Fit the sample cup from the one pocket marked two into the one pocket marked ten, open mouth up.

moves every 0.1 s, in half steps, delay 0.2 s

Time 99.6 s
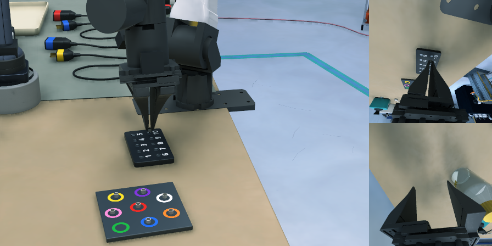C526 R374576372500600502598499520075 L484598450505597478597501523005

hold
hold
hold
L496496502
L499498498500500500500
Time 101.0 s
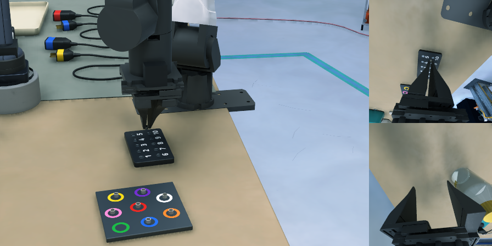C526 R374576372500600502598499520075 L484598451501600492596501527005

hold
hold
L503504501
L498502501502500499500
hold
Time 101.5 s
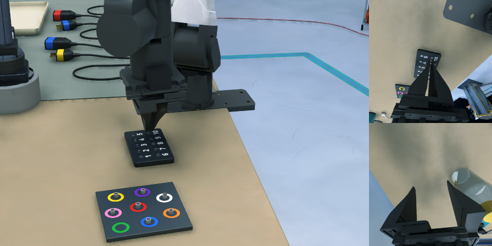C526 R374576372500600502598499520075 L484599450504600492595499531005

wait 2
L499504503504498498500
L499506503505496497500
L500508504
L500508504507496496500
L500508504507498496500
L503510505509498495500
L501508502
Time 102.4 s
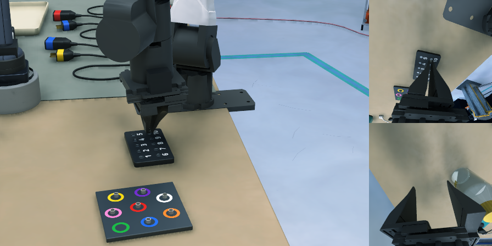C526 R374576372500600502598499520075 L484600451505600495595497532005

L498504496
L497502495500500500500
hold
hold
hold
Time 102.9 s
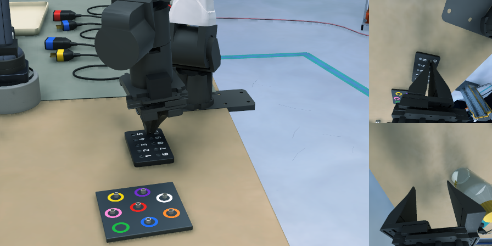C526 R374576372500600502598499520075 L485601452506600498595495532005

hold
L498504496500500500500
L498506496502500499500
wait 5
L499506498
L499508498502500499500
hold
hold
hold
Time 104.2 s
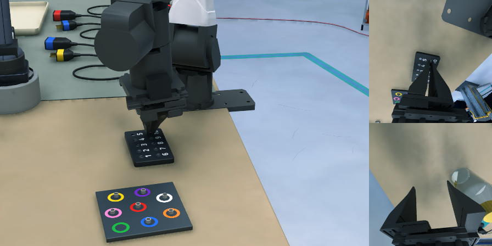C526 R374576372500600502598499520075 L485601452506600498595495532005

hold
hold
L500508500502500499500
L500508500504500498500
hold
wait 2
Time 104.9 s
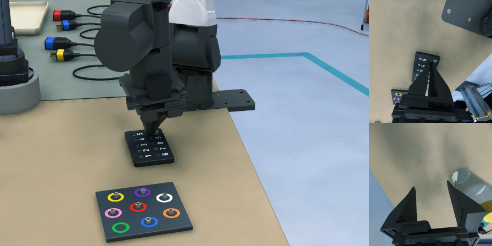C526 R374576372500600502598499520075 L485601452506600499595495532005

hold
hold
L499502498500500500500
L499496498498500501510
L499494498496500502508
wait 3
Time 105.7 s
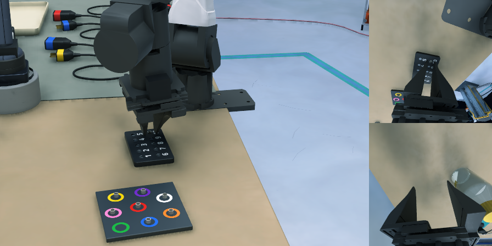C526 R374576372500600502598499520075 L485601452506600499595494532013

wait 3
L498488501495500503500
L498478501493500504500
L499456498496500502500
L498436496502500499532
L495412494
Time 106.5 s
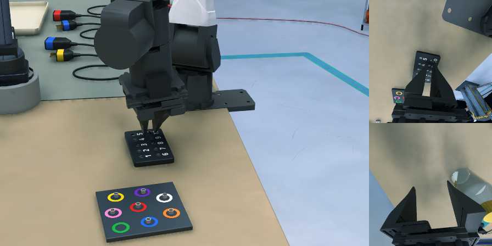C526 R374576372500600502598499520075 L484599451505600496595496532013

L493394495502500499540
L498398505502500499540
L505412518
L507440523
L507464523
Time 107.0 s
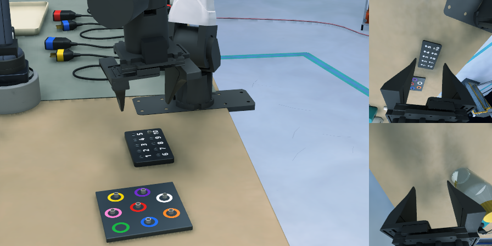C526 R374576372500600502598499520075 L483583448504600494595498532075

hold
hold
hold
hold
hold
